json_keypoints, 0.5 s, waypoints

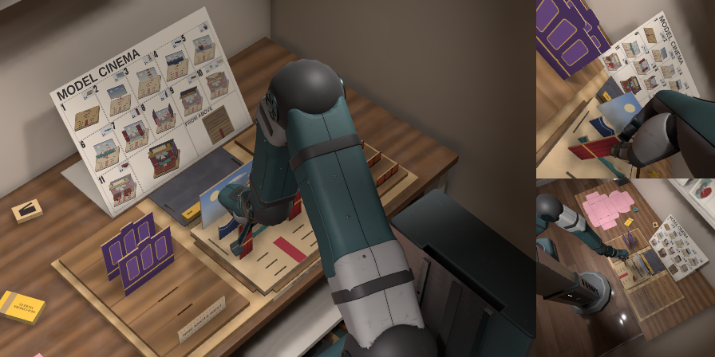R -109 -510 134, -28 -7 -96, 1 -100 7, 0, tips 16 37 125, 17 51 125, 6 45 62. Base. Camera 535 334 1380, -44 -53 -73, -77 64 0
{"arm": {"points": [-75.1, -501.4, 248.9, -108.6, -500.2, 133.3, -108.5, -520.2, 134.8], "thumb": [15.6, 37.2, 124.5], "index": [17.3, 50.8, 125.4], "middle": [6.3, 45.4, 62.3]}, "base": [0.0, 0.0, 0.000]}

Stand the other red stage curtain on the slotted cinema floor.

{"arm": {"points": [-75.3, -501.3, 249.0, -108.7, -494.1, 132.8, -108.4, -526.3, 135.2], "thumb": [15.3, 27.2, 124.6], "index": [15.3, 64.3, 125.9], "middle": [6.3, 43.4, 69.3]}}
